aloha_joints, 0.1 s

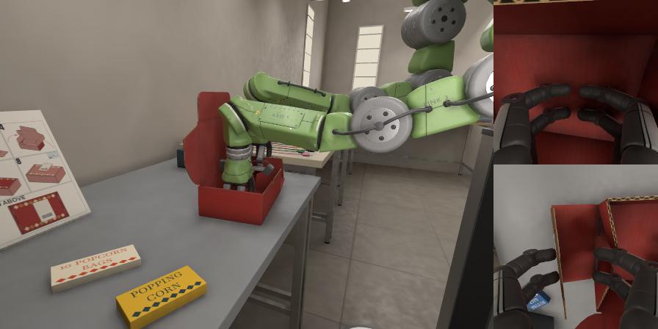R joints -11 -7 70 40 40 -132 -29, 520 -145 62, 0 -14 -99, 5 99 -14, 46, tips 18 -31 131, 18 31 131, -18 31 131, -18 -31 131. L joints -15 2 53 42 46 -114 -40, 533 41 -2, 1 -15 -99, 5 99 -15, 9, tips 18 11 126, 18 -14 129, -18 -14 130, -18 10 126. Torso joints 682. Base. Camera 344 706 300, 24 -94 -25, -97 -25 2
[-0.257, 0.027, 0.919, 0.725, 0.801, -1.995, -0.694, 0.07, 0.018, 0.011, 0.126, 0.018, -0.014, 0.129, -0.018, -0.014, 0.130, -0.018, 0.010, 0.126, -0.195, -0.118, 1.214, 0.704, 0.704, -2.308, -0.514, 0.37, 0.018, -0.031, 0.131, 0.018, 0.031, 0.131, -0.018, 0.031, 0.131, -0.018, -0.031, 0.131, 0.682, 0.000, 0.000, 0.000]

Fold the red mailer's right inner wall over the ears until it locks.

[-0.240, 0.034, 0.877, 0.716, 0.809, -1.950, -0.741, 0.11, 0.018, 0.015, 0.130, 0.018, -0.015, 0.130, -0.018, -0.015, 0.131, -0.018, 0.016, 0.130, -0.193, -0.106, 1.207, 0.695, 0.705, -2.308, -0.516, 0.35, 0.018, -0.030, 0.131, 0.018, 0.029, 0.131, -0.018, 0.030, 0.131, -0.018, -0.030, 0.130, 0.680, 0.000, 0.000, 0.000]
